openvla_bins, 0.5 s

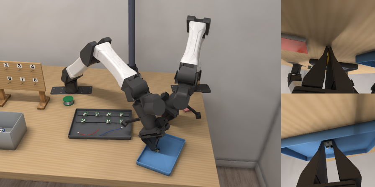R 47 204 1105, 44 85 28, 45 -48 76, 17. L 103 120 1239, -61 59 53, -17 55 -82, 4. Camera 1646, 3 -83 -56

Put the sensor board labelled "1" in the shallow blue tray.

128 128 127 127 128 128 109 129 126 131 132 128 128 94
